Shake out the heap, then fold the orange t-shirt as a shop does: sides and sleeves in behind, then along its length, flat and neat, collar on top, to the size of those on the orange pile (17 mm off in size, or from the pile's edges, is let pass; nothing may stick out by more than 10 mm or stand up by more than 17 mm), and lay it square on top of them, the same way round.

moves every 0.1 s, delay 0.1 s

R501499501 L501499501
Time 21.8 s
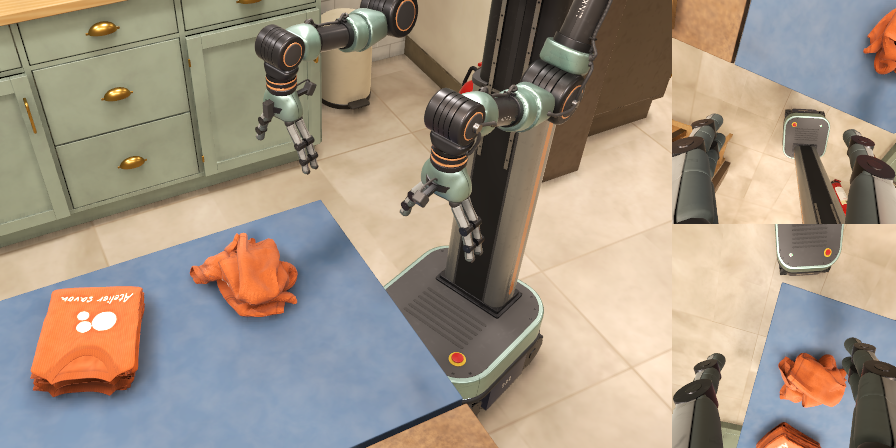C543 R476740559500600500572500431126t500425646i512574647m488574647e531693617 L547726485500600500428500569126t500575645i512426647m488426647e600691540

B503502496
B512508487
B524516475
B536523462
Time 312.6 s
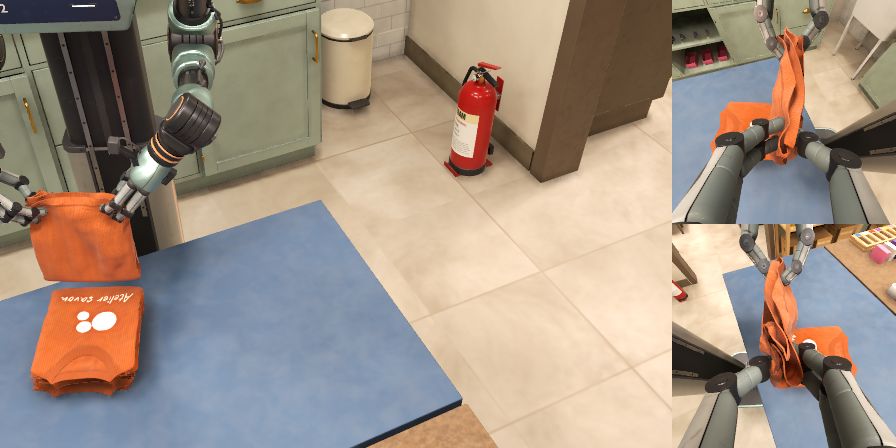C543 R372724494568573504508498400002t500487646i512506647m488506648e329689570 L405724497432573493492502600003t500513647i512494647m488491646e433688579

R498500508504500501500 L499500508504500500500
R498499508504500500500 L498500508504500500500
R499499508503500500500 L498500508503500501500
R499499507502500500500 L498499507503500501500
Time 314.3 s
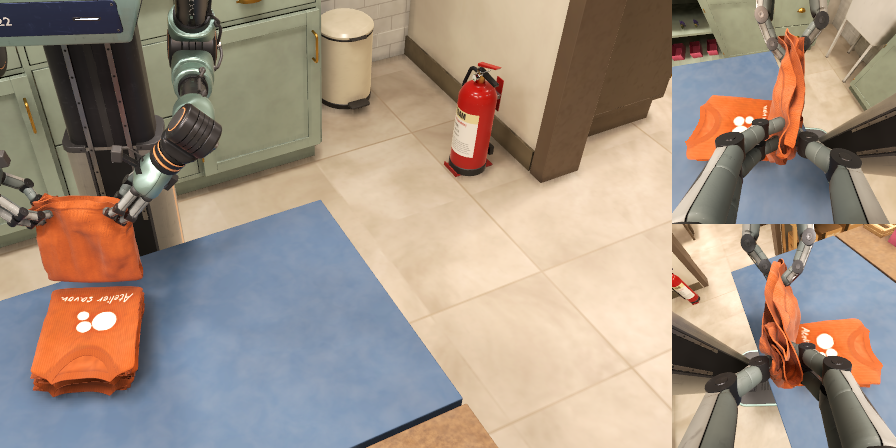C543 R371733499568573509509505400002t500487646i512506647m488505648e328697572 L404733501431573498492495600003t500513647i512494647m488491646e432696581

R500509500 L500509501
R500502500
L500499500
hold
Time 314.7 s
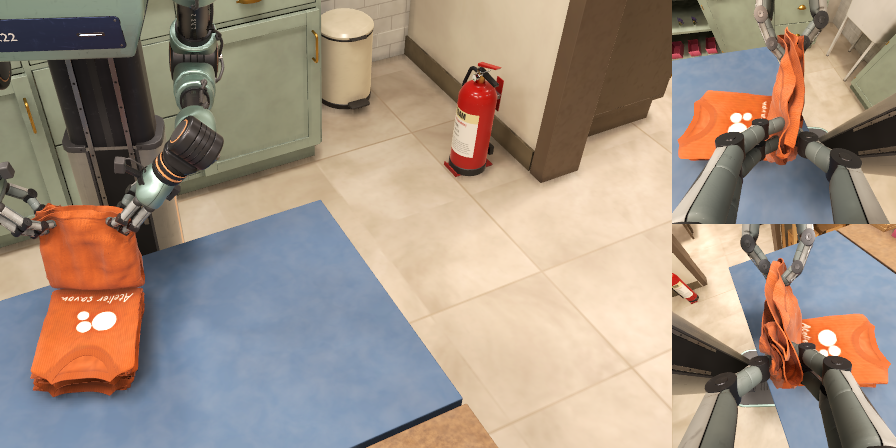C543 R371736499568573509508505400002t500487646i512506647m488505648e328700572 L404737501431573498492495600003t500513647i512494647m488491646e432699581

hold
hold
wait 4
R500500497501500500500 L500499497501500500500
R501500493502500500500 L501499493502500500500
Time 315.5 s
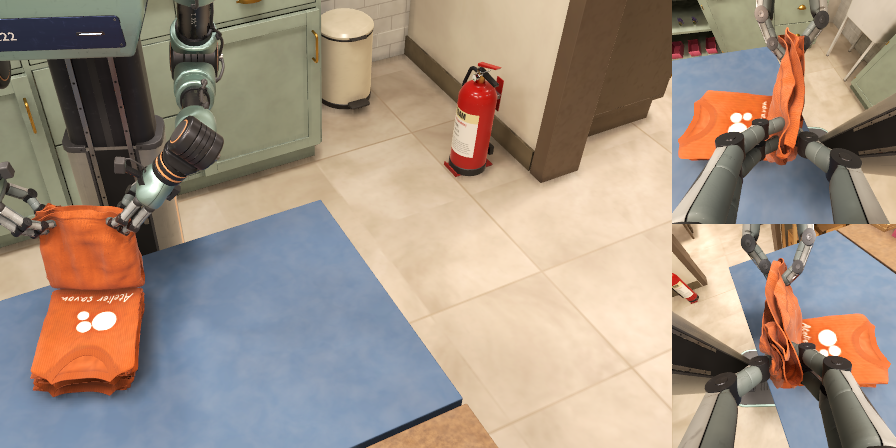C543 R371737498568573510508505401002t500487646i512506647m488505648e328700572 L404737501431573498492495600003t500513647i512494647m488491646e432700580

R501500488503500500500 L501500488503500500500
R501500485504500501500 L502501484504500500500
R501501483504500501500 L502501482504500500500
R502502484504500500500 L502502483504500500500
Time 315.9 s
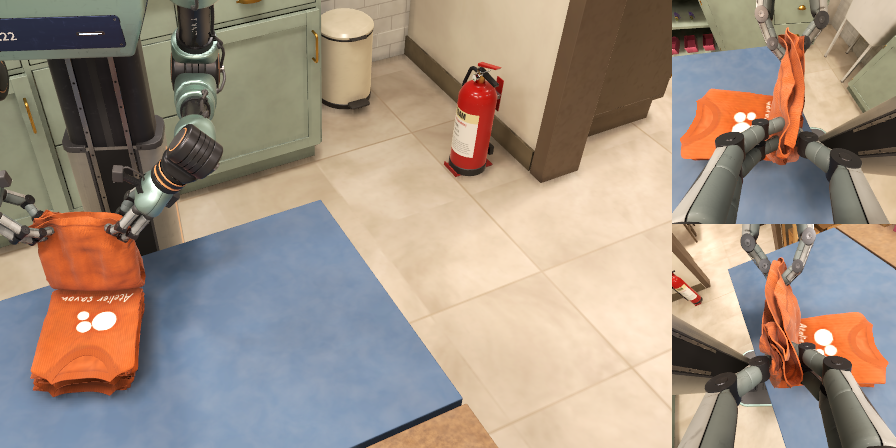C543 R371737492567573514508511401002t500487646i512506647m488505648e328704564 L404737494431573502491490599003t500513647i512494647m488491646e434704572

R502502484504500500500 L502502484505500500500
R501502485504500501500 L502502484505499500500
R501503485504500501500 L502503485504500500500
R502504485504500501500 L502504485504500500500
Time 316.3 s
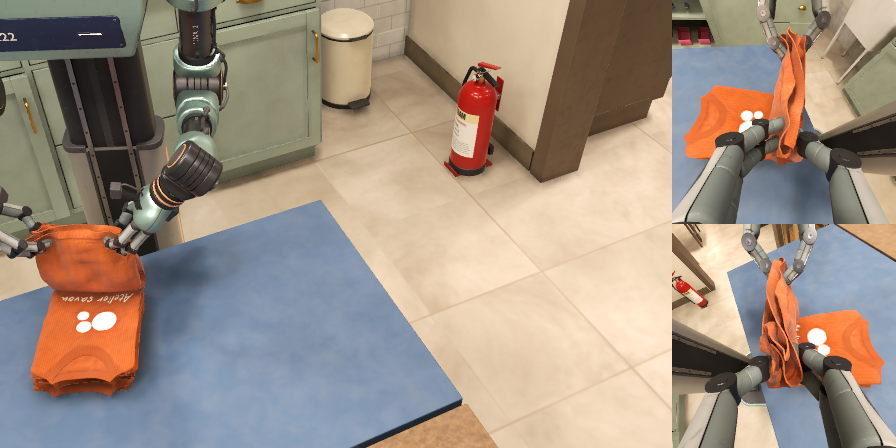C543 R372738485567572518508517402002t500487646i512506647m488505648e329707554 L405738488431572506491483598003t500513647i512494647m488491646e436707563

R502505485505500500500 L502505485505500501500
R501505485505500500500 L501505485505500501500
R501506486504500500500 L501506486504500500500
R501507486504500501500 L501507487504500500500
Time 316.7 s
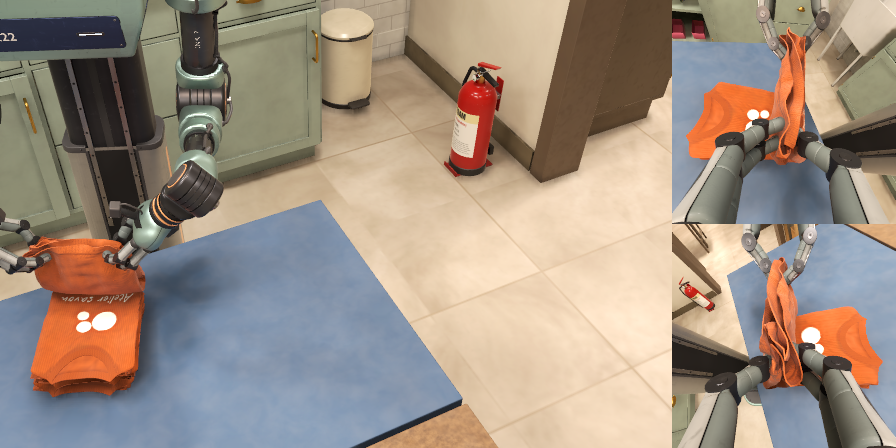C543 R373741480567571522509523403002t500487646i512506647m488505648e329709545 L406741482431571511491477597003t500513647i512494647m488491646e438709554

R501508487504500501500 L502508487504500500500
R501508488504500500500 L502508487505500500500
R501508488505500500500 L502509487505500500500
R501508487505500501500 L501509488505500501500
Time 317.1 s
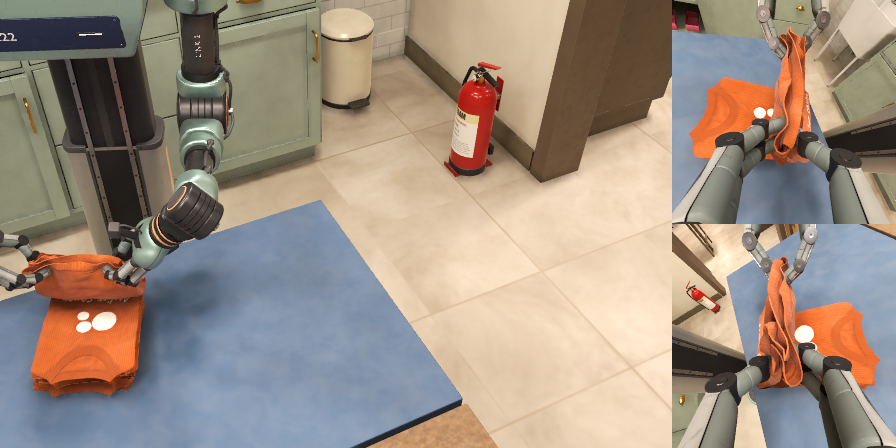C543 R373744474566570527509529405002t500487646i512506647m488505648e329709537 L406744476431570516492470595003t500513647i512494647m488491646e440709546

R501509487505500501500 L501509488505499501500
R501509488505500501500 L501509488505499500500
R501510489505500500500 L502510488505500500500
R501510489505500500500 L501510489505500500500
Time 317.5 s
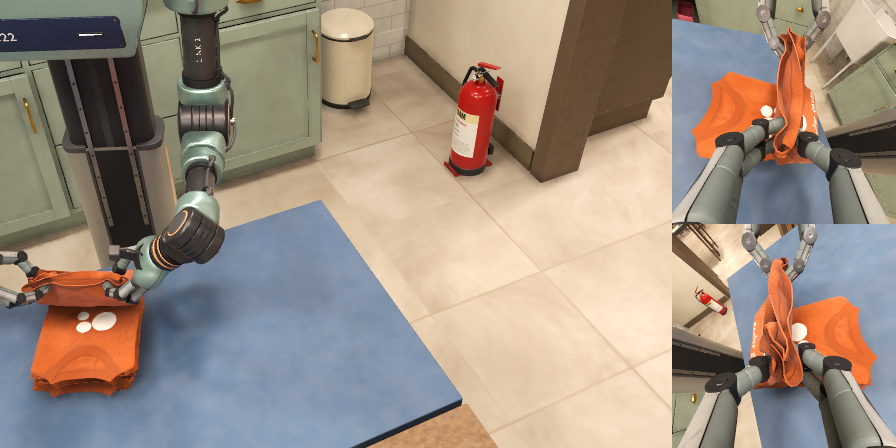C543 R374749469565568533509536407002t500487646i512506647m488505648e329709529 L407749471430568521491463593003t500513647i512494647m488491646e441709538

R501510489505500501500 L501510489505500500500
R501510489505500501500 L501510490505500500500
R501511490505501501500 L502511490505500501500
R501512490505501500500 L502512490505500501500
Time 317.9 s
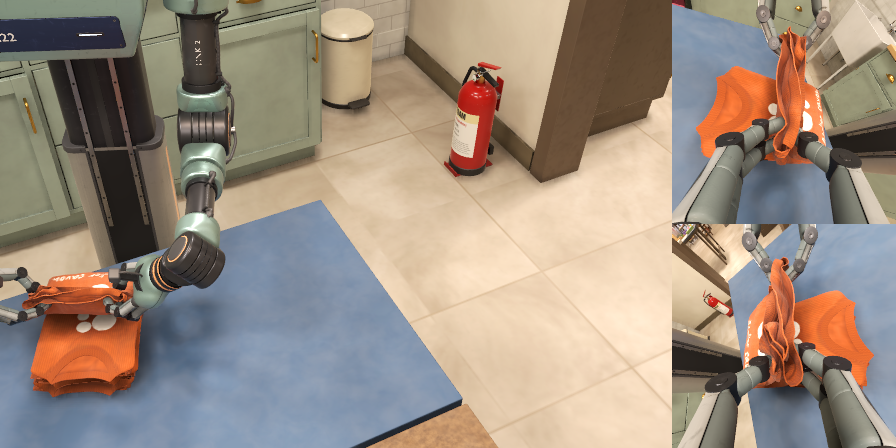C543 R374753464565566538508543410001t500487646i512506647m488505648e329708521 L407753466429566526492456589003t500513647i512494647m488491646e443708531

R501512490505500500500 L501512490505500500500
R501512491505500501500 L501512491505500500500
R500512491505500501500 L501512491505500500500
R501512492505500501500 L501512492505500500500
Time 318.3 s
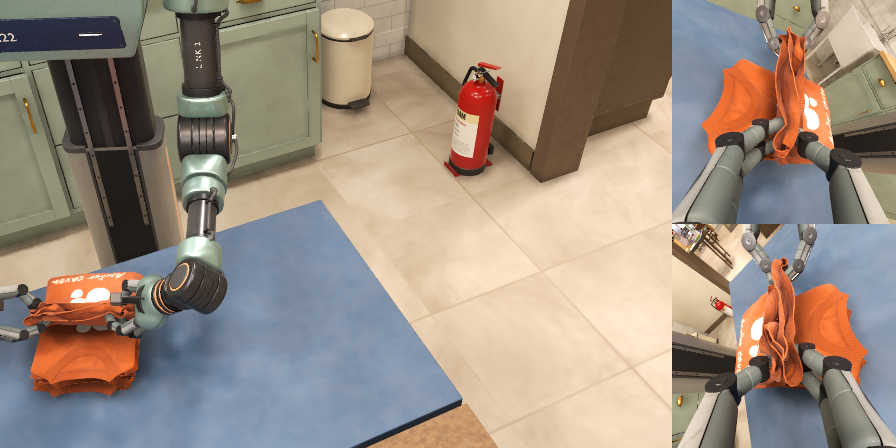C543 R375759460565563543508550414001t500487646i512506647m488505648e330707513 L408759462429563531492449586003t500513647i512494647m488491646e444707522

R501513492505500501500 L501513492505500500500
R501513492505500501500 L501513493505500500500
R500513492505500500500 L501513493505499501500
R500513493504500500500 L501513493504500501500
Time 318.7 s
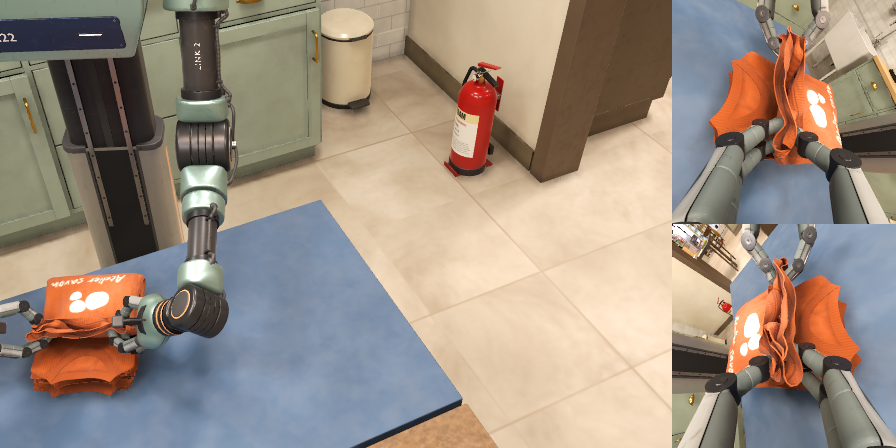C543 R375764456564560548507557418001t500487646i512506647m488505648e330703504 L408764459428560536493443582003t500513647i512494647m488491646e445704514

R500511495504500501500 L501511494504500500500
R500507497 L500507496
R500503499501500500500 L500504499
L500500501500500500500
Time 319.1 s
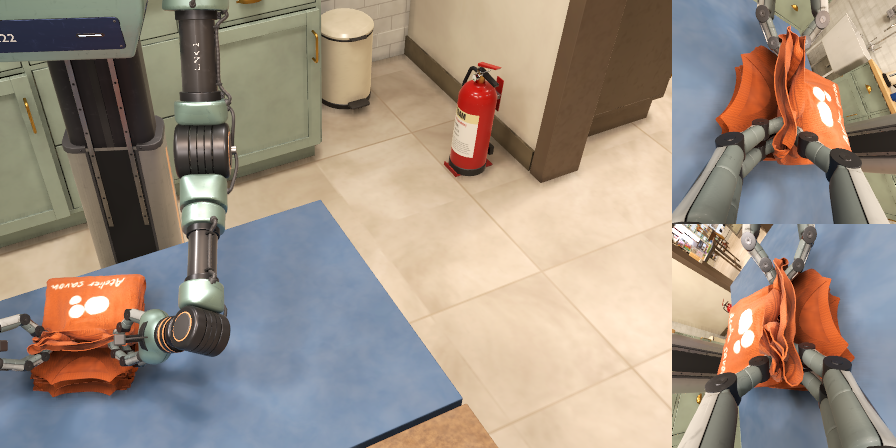C543 R375768454564558550507560421001t500487646i512506647m488505648e331700497 L408768456428559538493440580003t500513647i512494647m488491646e446701507

hold
hold
hold
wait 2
R500498502
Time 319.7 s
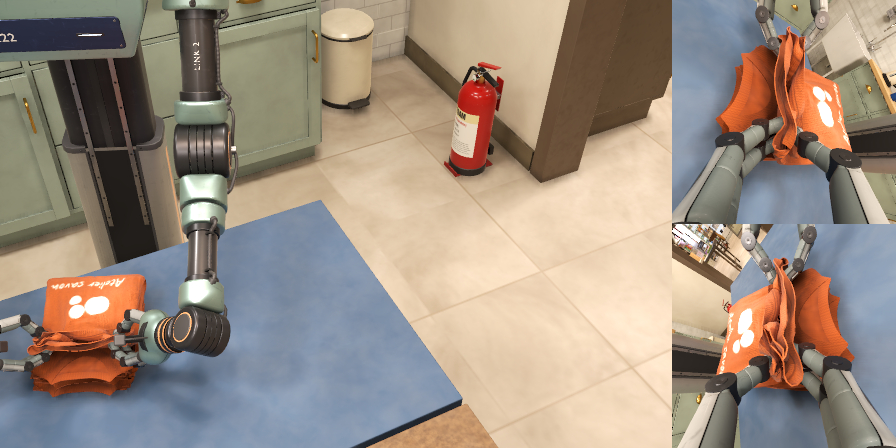C543 R375768454564558550507560420001t500487646i512506647m488505648e331700497 L408768457428558538493440579003t500513647i512494647m488491646e446701507

L500499502
hold
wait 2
R500499500
L500500500
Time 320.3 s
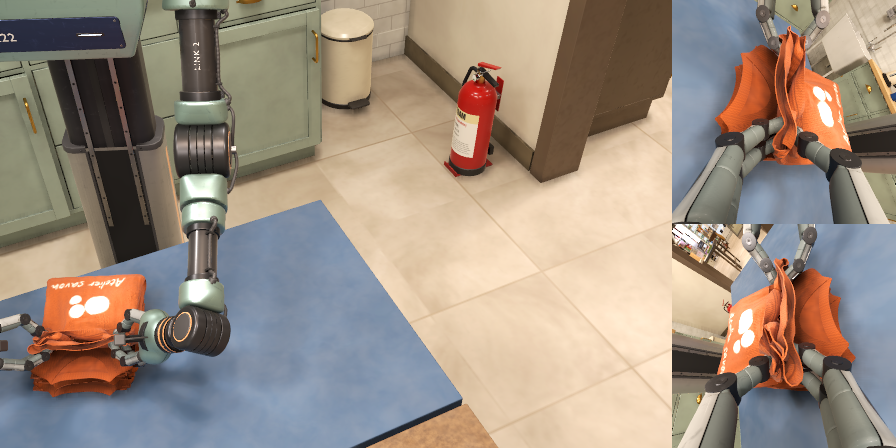C543 R375768454564558550507560420001t500487646i512506647m488505648e331700497 L408768457428558538493440579003t500513647i512494647m488491646e446701507

R499500499501500500500 L500500499501500500500
R499500499 L499500499
R499500498 L499499499501500500500
R499500499 L499499498
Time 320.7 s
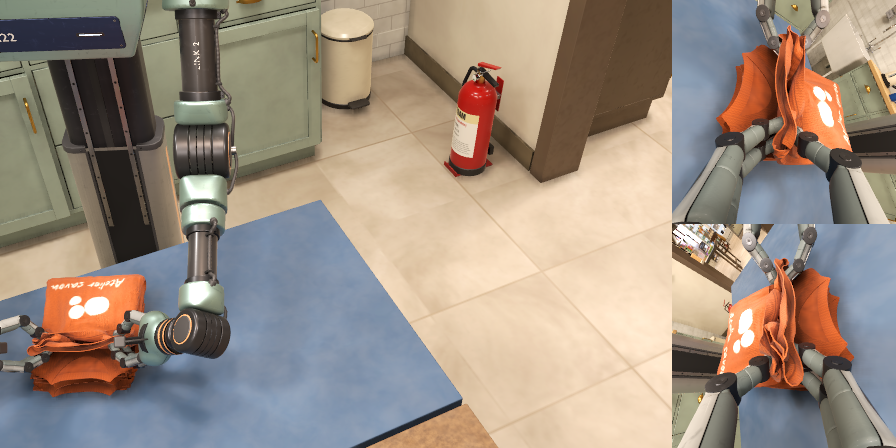C543 R375768454564558551507561421001t500487646i512506647m488505648e331699496 L408769456428558539493439579003t500513647i512494647m488491646e446700505

R499500499501501501500 L499499499
L499500500
hold
hold
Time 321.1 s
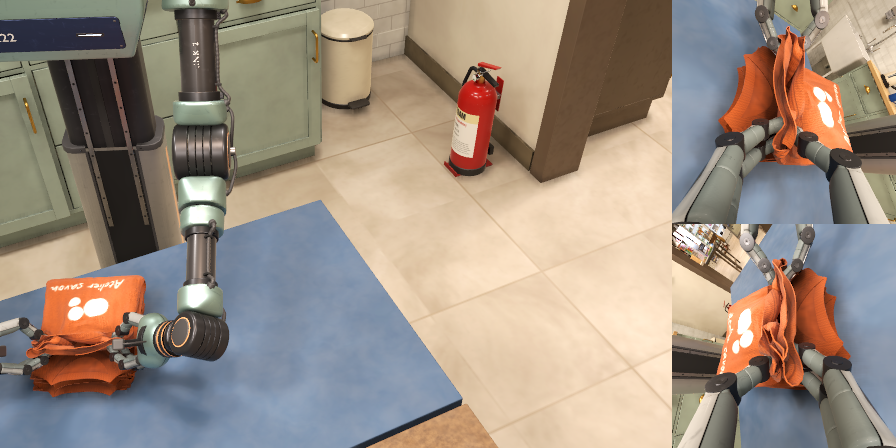C543 R375769453564558551506562422001t500487646i512506647m488505648e331699495 L408769456428558539493439579003t500513647i512494647m488491646e446699504

L500499501501500500500
hold
hold
hold
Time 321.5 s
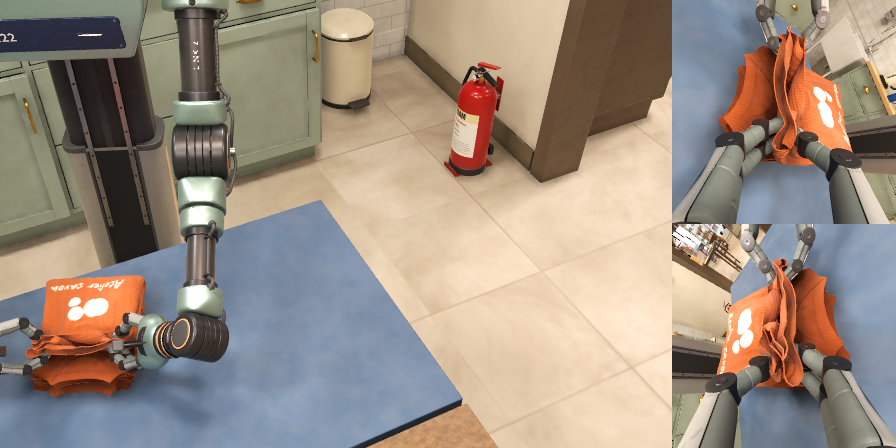C543 R375769453564558551506562422001t500487646i512506647m488505648e331699495 L408769456428557539493438578003t500513647i512494647m488491646e446699504

hold
R500499502500499499500t500531482i500478487m500476486 L500498502499500500500t500469481i500522488m500520490
Rt500519490i500489493m500488492 L499497502t500480489i500511494m500510495
R499498503t500501497i500507498m500507497 L499497503t500499496i500493498m500495499
R499497503t500490499i500516500m500517499 L499497504t500510499i500484500m500486501
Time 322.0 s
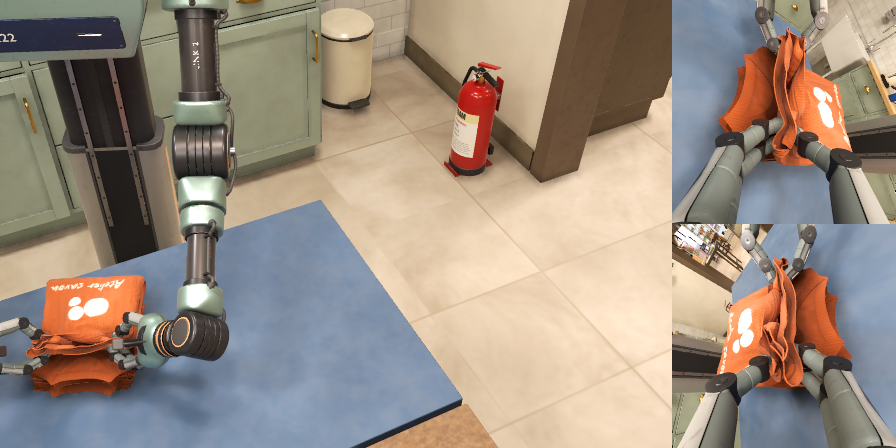C543 R375769453564557551507562422003t500487645i512508646m488507647e331699495 L408768456428558539493439579005t500513646i512492646m488490646e446700505

R499496504t500487500i500517500m500518500 L500497504t500512500i500483501m500486501
Rt500487501i500515501m500515501 L500496503t500513500i500486501m500488501
R500497503499500500500t500495500i500506500m500506500 L500497502499500500500t500505500i500495500m500495500
R500497502498500500500i500501500m500501500 L500497502498500500500t500501500m500499500
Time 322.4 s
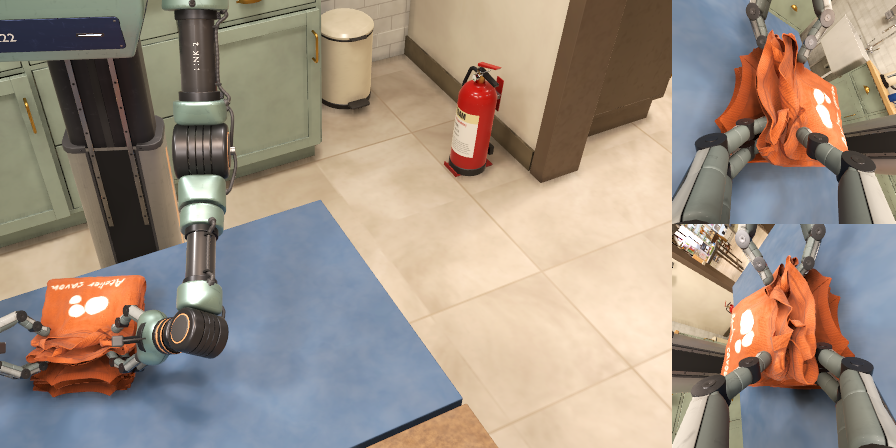C543 R374768454564557551507562422033t500475645i512525647m488524647e330700497 L408767457428558539493439579032t500525645i512476647m488476647e445701507

R500497501497500499500t500502500i500498500m500499500 L500497501497500500500t500498500i500501500m500501500
R499497500497500499500 L501497500497500500500i500501500
R498497499497500500500m500499500 L501497498497500500500
R499497497496500500500i500499500 L502497497496500500500t500496499i500503499m500504499
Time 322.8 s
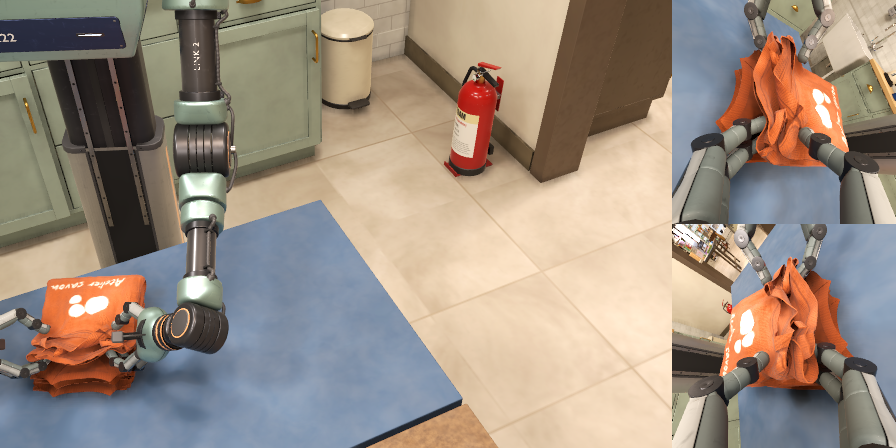C543 R374767454564559549508558419031t500476645i512524647m488524647e330701499 L408767456428559537493442581031t500524645i512476646m488477647e445702509

R499498494494500499500 L502498495494500500500t500500501i500501500m500501500
R498499492493500499500 L503499493493500499500t500501500
R498499490492500499500 L504499491493500499500m500499500
R498499490492500500500 L504499490493500499500m500499500
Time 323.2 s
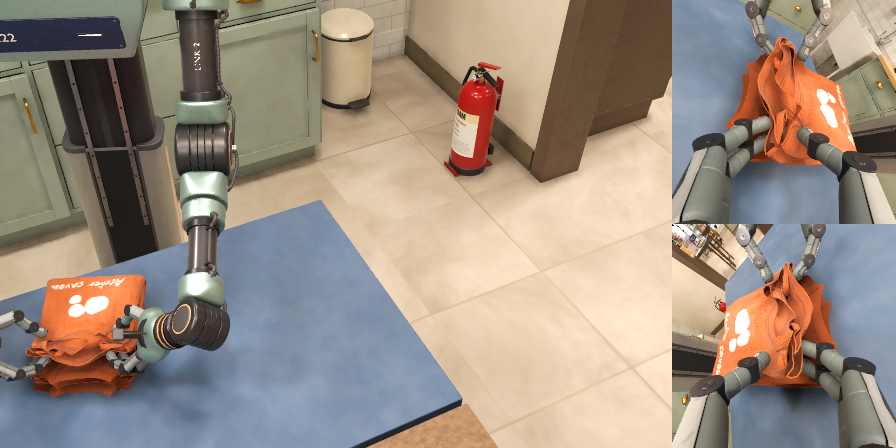C543 R374767451565562544508551415030t500476645i512523647m488523647e329702500 L409766453429563532493449585029t500524645i512477646m488478647e446702510

R497498490493500500500 L504498490492500499500
R497497491493500499500 L504497491492500499500
R498496492494500499500 L504497493494500500500
R498496494495500499500 L503496494495500500500
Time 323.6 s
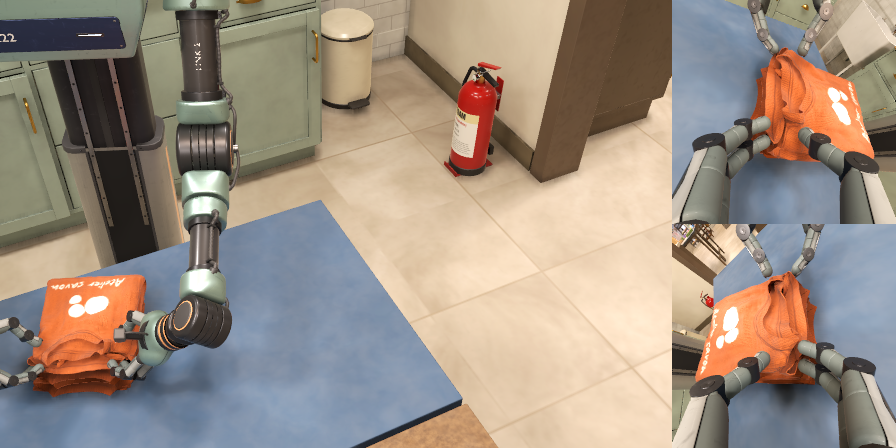C543 R373766446565566537509542410030t500476645i512523647m488523647e328702500 L410766449430566525492458590030t500524645i512477646m488477646e446702510

R498497495496500500500 L503496496496500500500
R499497497497500500500 L502497498497500500500
L501498499
hold
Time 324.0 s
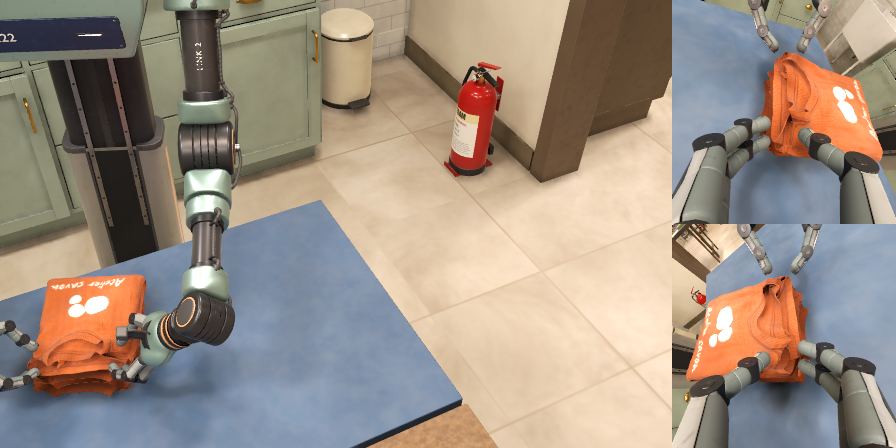C543 R372765444565568534509538408030t500476645i512523647m488523647e328702500 L412765447429567522492462592030t500524645i512477646m488477646e447702511

hold
hold
R500497502499500500500t500491500i500508500m500508500 L499497502499500499500t500509500i500491500m500491500
R501495502498500500500t500483500i500517500m500517500 L499494503498500499500t500517500i500482500m500482500
R501492504497500500500t500476500i500524500m500524500 L498492504497500500500t500523500i500476500m500476500
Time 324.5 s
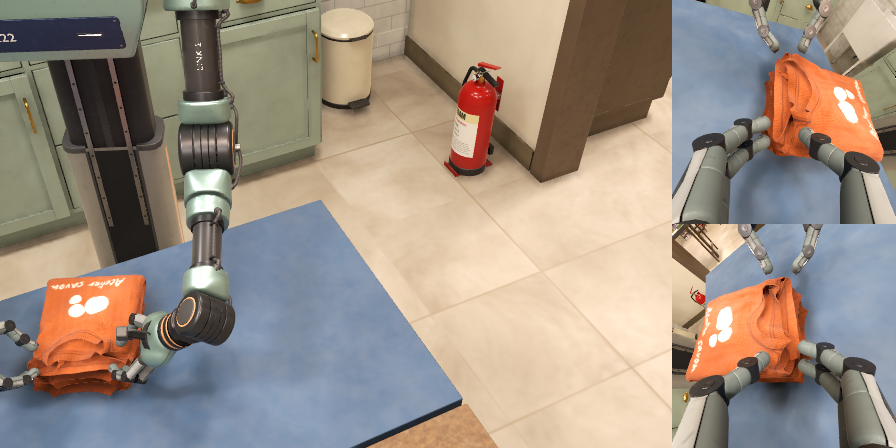C543 R372764444565568533509537407044t500469646i512530647m488530647e328702501 L411764447430568521492464593045t500532645i512470647m488470647e447703512

R502489505496500499500i500518500 L497490505496500500500m500482500
R502489506495501499500t500490500 L496489505495500500500
R503489505495501500500 L496490506495500499500
R503491507495500500500 L496492507495500499500
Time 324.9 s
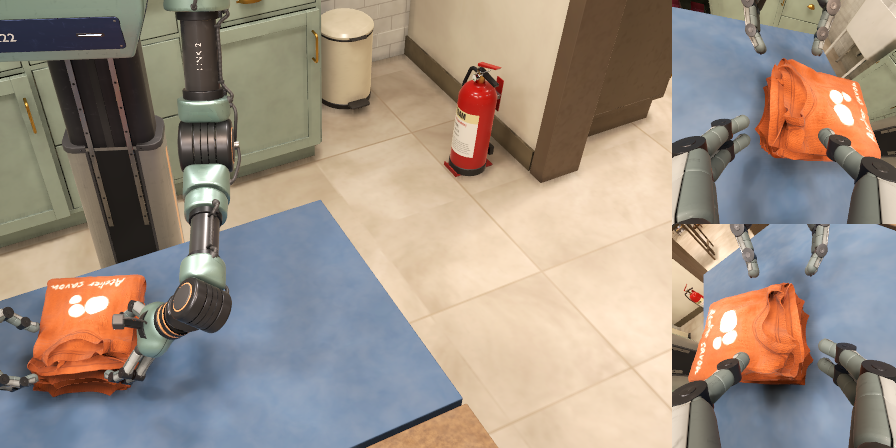C543 R373761446566569529508531405078t500452646i512547647m488547647e328705508 L410761448430569517492469595078t500548645i512453647m488453647e445705517

R503493508494500499500 L495493508494500499500
R503496509493500499500 L495496508494500500500
R504498509493500499500 L494498508493500500500
R503499509494500499500 L494499509493500500500
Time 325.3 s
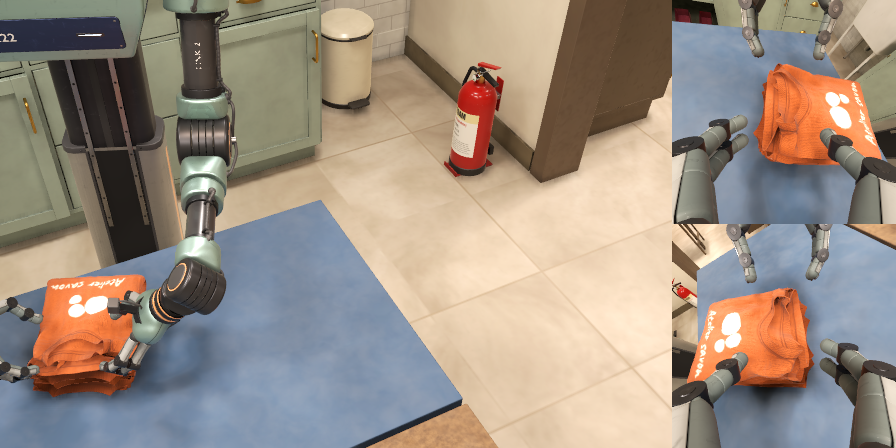C543 R374759448567571522508523403079t500451646i512547647m488548647e329707515 L408759451431571511491477597079t500549645i512452647m488452647e443707524

R503499510494500499500 L494499510493500499500
R503499510493500500500 L495499510494500499500
R502499511493500500500 L494499510494500500500
R502500511494500499500 L494500511494500500500
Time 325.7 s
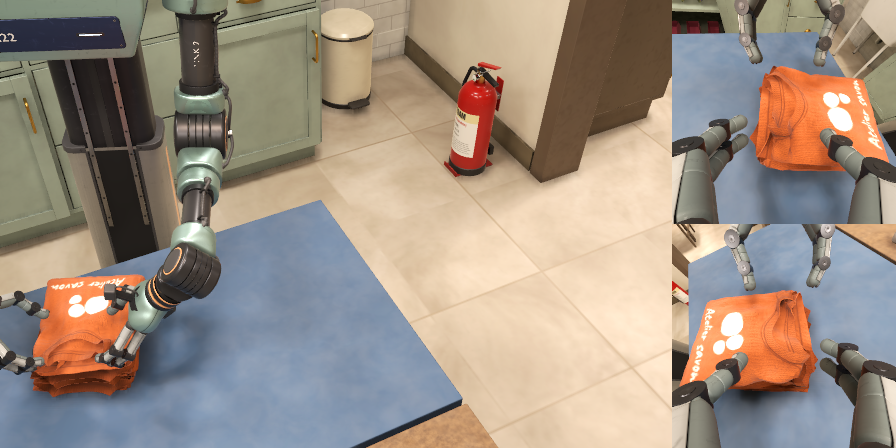C543 R375759452567573516509513401080t500451646i512547647m488548647e330709523 L406759454432573504491486599079t500549645i512452647m488452647e440709532

R503500511494500499500 L494500511494500499500
R503500511494500499500 L494500511494500499500
R502499511495500500500 L494499510494500500500
R501499511495500500500 L494500511495500500500
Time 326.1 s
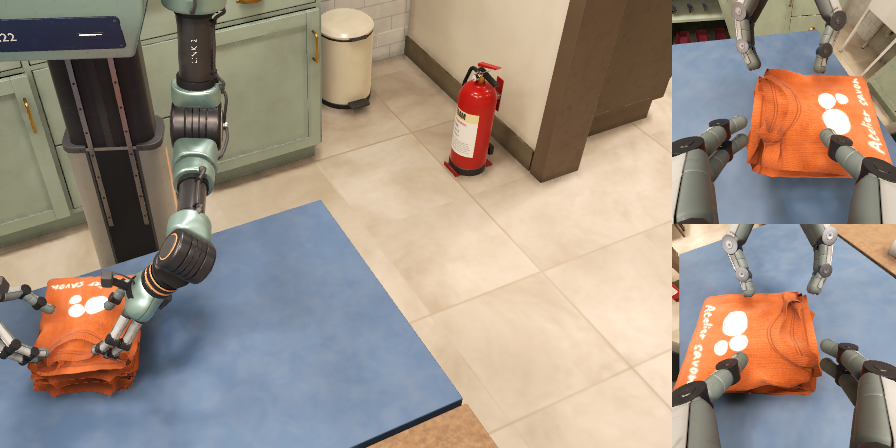C543 R376759456568573509508505400080t500451646i512547647m488548647e330709530 L404759458432573498491495599079t500549645i512452647m488452647e437709540

R501500511495500500500 L494500510495500500500
R502500511495500499500 L494500511495500499500
R502500510495500499500 L494499510495500499500
R502500509496500499500 L495499508496500500500
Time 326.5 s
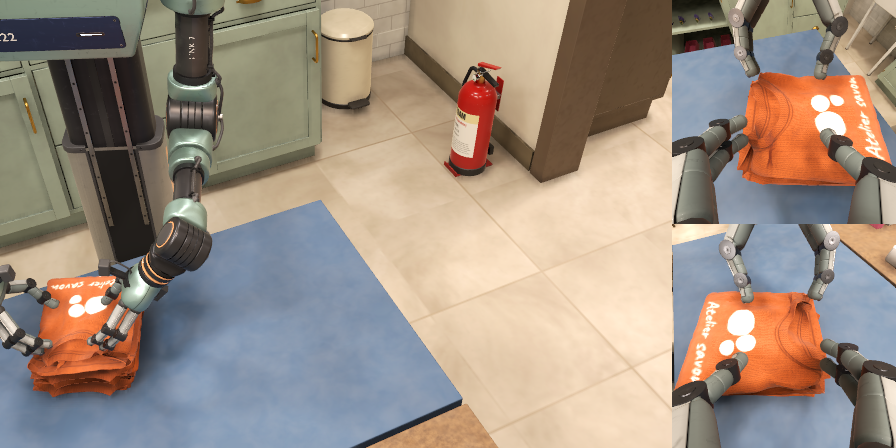C543 R377759460568573504509498400080t500451646i512547647m488548647e331709537 L401759462433574492491502600079t500549645i512452647m488452647e433709547

R501500507 L497500506
R501499504499500500500 L499500504499500500500
hold
L500499501
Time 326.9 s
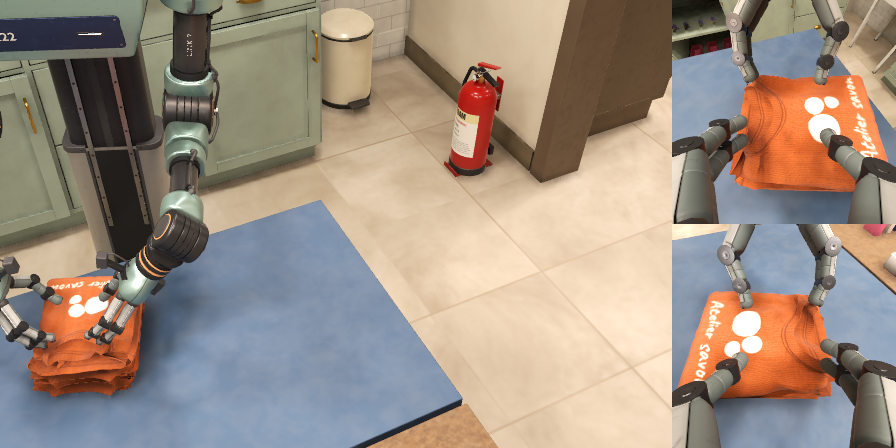C543 R378759462568573502509495401080t500451646i512547647m488548647e332709540 L400759464433573490491506599079t500549645i512452647m488452647e432708549

hold
hold
hold
R499501501 L500500503
R499502502 L500502505
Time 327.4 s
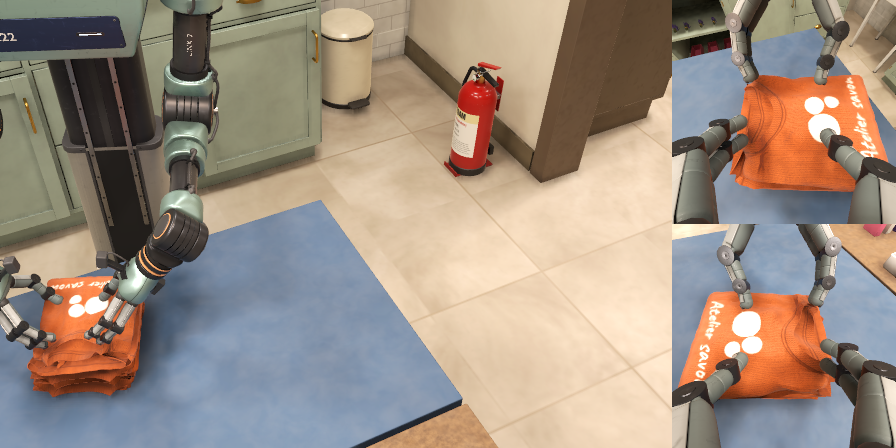C543 R377760462568573502509495401080t500451646i512547647m488548647e331709540 L400759465433573490491506599079t500549645i512452647m488452647e432708549

R500504503 L499504507
R500505504 L499505508
R500507504499500500500 L500507508
R500509503 L500508506
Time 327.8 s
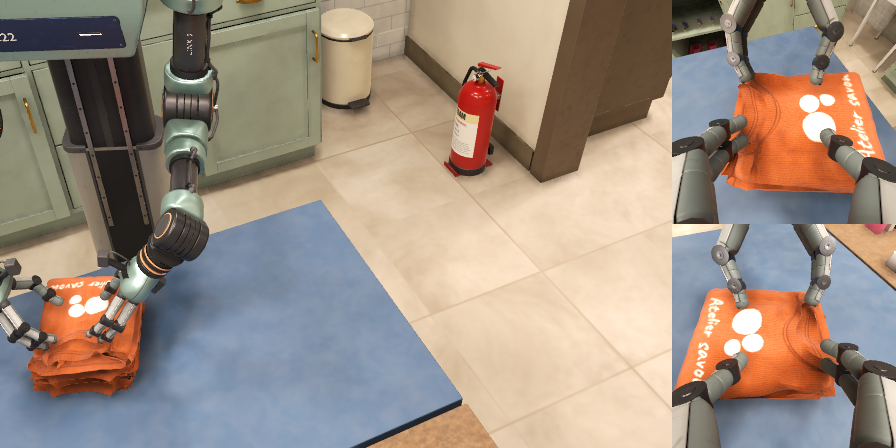C543 R377762463568573502509494401080t500451646i512547647m488548647e331709541 L400762467433573490491506599079t500549645i512452647m488452647e432708551

R500510502 L500509503499500500500
R500509500 L500510502
R500510500 L500511502
R500509501499500500500 L501510501
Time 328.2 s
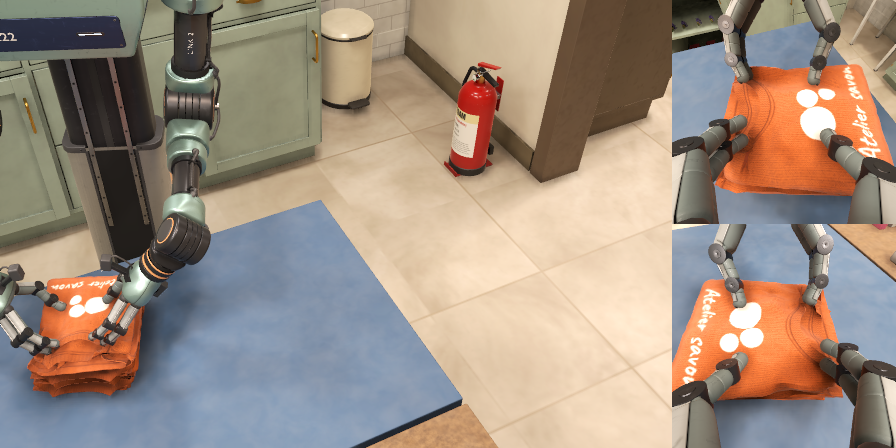C543 R377766463568573501509494401080t500451646i512547647m488548647e331709540 L400766468433573489491506599079t500549645i512452647m488452647e433708552

R500508502 L501508501499500500500
R500505502 L500505501
R500502501 L500503502
hold
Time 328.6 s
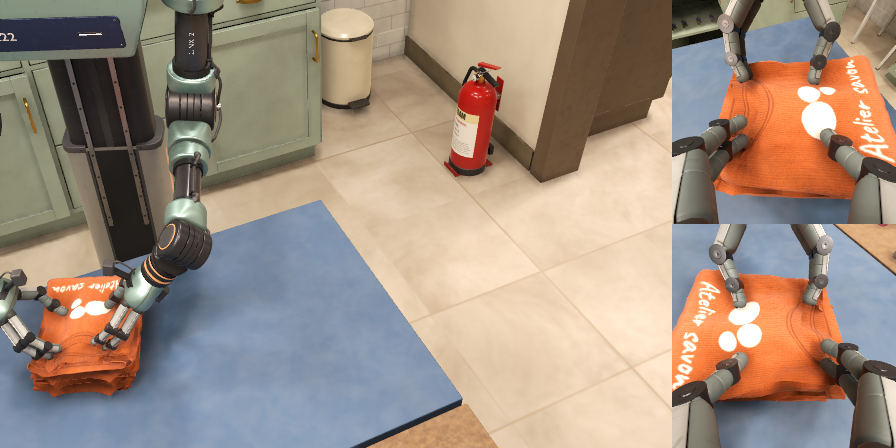C543 R377769463568573501509493401080t500451646i512547647m488548647e331709540 L400769468433573489491507599079t500549645i512452647m488452647e433708552

hold
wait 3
R500500499t500491499i500508500m500508500 L500499499501500500500t500509500i500492500m500491500
R500500497501500500500t500485499i500512500m500514500 L500499497t500520499i500484500m500480499
R500500496t500484498m500515499 L501499496501501501500t500527498i500482500m500475498
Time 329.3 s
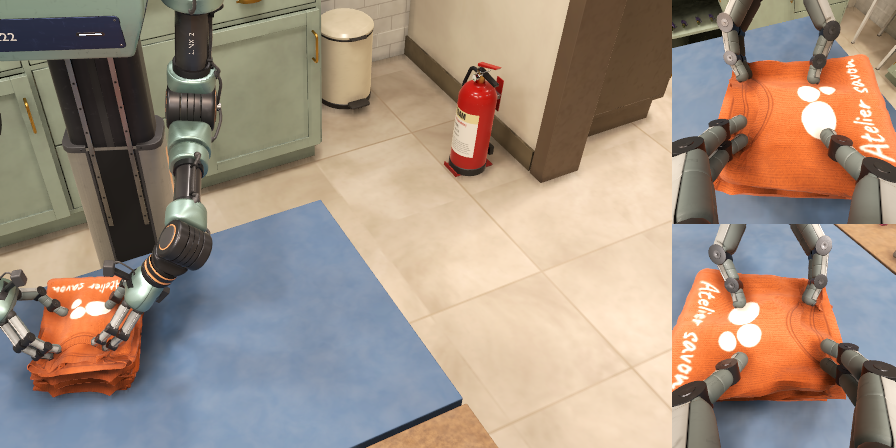C543 R377769463568573501509493401088t500447645i512551647m488552647e331709539 L400769467433573489491506599088t500553645i512448647m488448647e434709551

R500500497502500501500t500488499m500511499 L501500497502501501500t500520497i500486500m500479497
R500500497t500493499m500504500 L501500498m500494500
R500499497501500500500m500498500 L500500498t500503499m500503501
R500500498m500496501 L500500498501500500500t500499501
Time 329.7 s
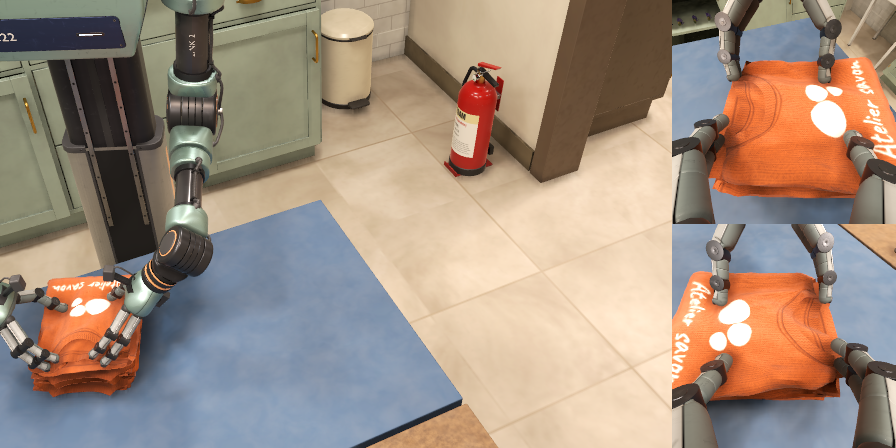C543 R377769461568573503509496400112t500433644i512559647m488564646e331709537 L400769466432573492492504600126t500576643i512431647m488426645e435709548

R500500498501500500500t500503501m500496500 L500499498t500498501m500504501
Rt500509502i500498500m500497501 L501499497t500495502
Rt500516503i500493501m500493502 L501500497501500500500t500495502
Rt500521502i500488501m500489502 L501500497t500491503i500504501m500505501
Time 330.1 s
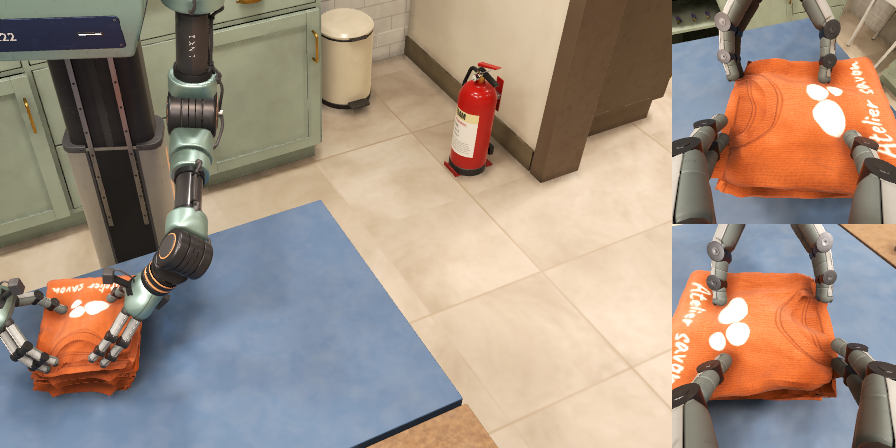C543 R377769460568573504509497400105t500437645i512558647m488560647e331709535 L400769464432573492492503600125t500573644i512431647m488431647e435709546

Rt500518501i500488501m500488501 L501499498t500488503i500508502m500508502
R500499501t500510500i500493500m500493500 L500500498501500500500t500488503i500509502m500509502
Rt500502499i500498499 L500500498t500493501i500505501m500506501
Rt500499499m500499499 L501500498t500499500i500501500m500502500
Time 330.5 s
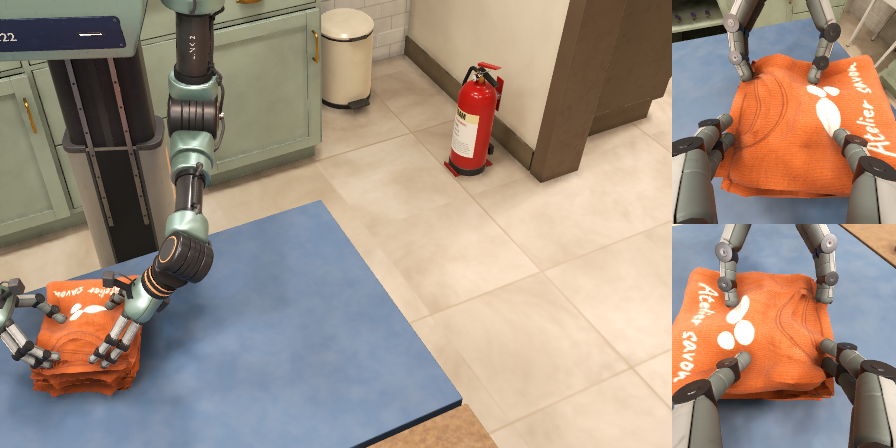C543 R377769460568573504509497400076t500456647i512546648m488550648e331709535 L401769463432573494492501600106t500561648i512438649m488438648e435709544

Ri500500499 L501499499t500502499i500499499m500499499
Rm500498499
Ri500498500 Lt500501499i500499499
Li500500499m500500499
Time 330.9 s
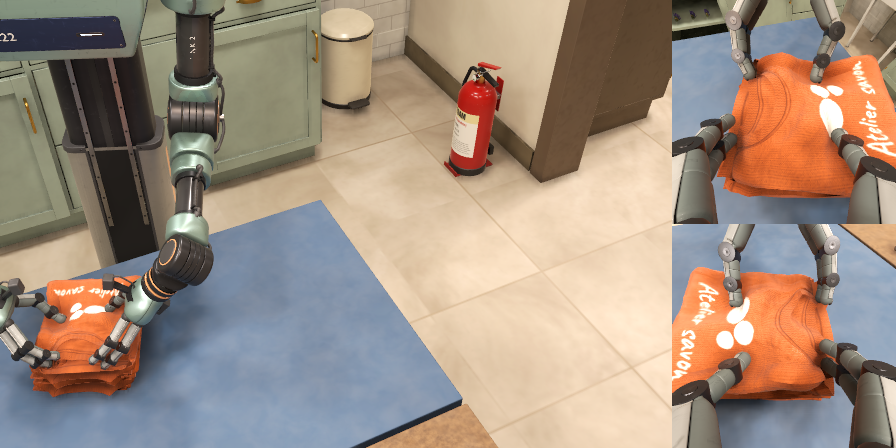C543 R377769460568573504509497400076t500454646i512545647m488548647e331709535 L401769463432573494492501600108t500563647i512438648m488439647e436709544

Lt500500499
hold
hold
hold
hold
Ri500501500
Rt500499500
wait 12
R500499501
R500497501 L500497501
R500493501i500501500 L500494501
R500490501t500499500 L500490501m500499500
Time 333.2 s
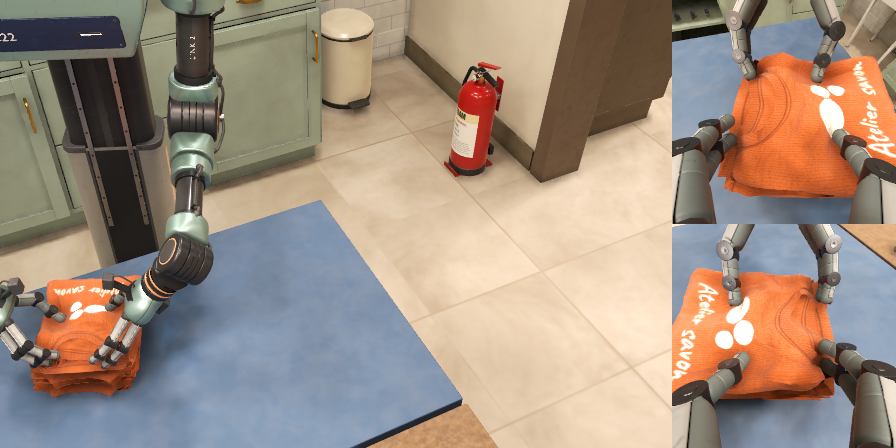C543 R377768460568573504509497400076t500453646i512546647m488548647e331709536 L401768463432573494492501600107t500563646i512439647m488439647e436709544

R500487501 L500487501
R500485501i500501500 L500485501
R500486501 L499486501
R500489501 L499488501
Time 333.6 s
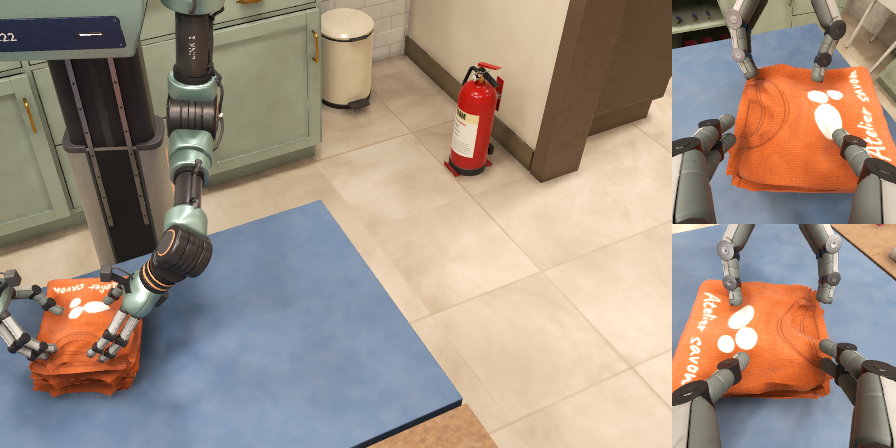C543 R377763460568573503509497400077t500453646i512546647m488548647e331709537 L401763462432573493492501600108t500563646i512439647m488438647e435709545

R500491501 L500491501
L500495501
L500498501
hold
